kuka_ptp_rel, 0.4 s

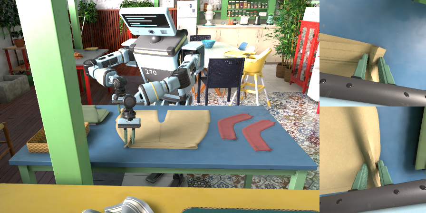R joints 105 29 -97 114 75 -82 54, 414 -87 14, 1 1 -100, 53 -85 0, 24. L joints 111 18 -104 58 -107 68 -105, 692 192 17, 30 17 -94, 47 -88 -1, 25. Torso joints 404. Base. Camera 1536 906 663, -78 -49 -38, -52 85 -2

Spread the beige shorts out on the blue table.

R: PTP_REL {A1 -0.11, A2 -0.86, A3 0.04, A4 -0.14, A5 0.04, A6 -0.39, A7 0.83}
R: GRIP(10.3)
L: PTP_REL {A1 0.10, A2 1.22, A3 -0.07, A4 1.43, A5 -0.22, A6 -0.26, A7 0.16}
L: GRIP(9.2)
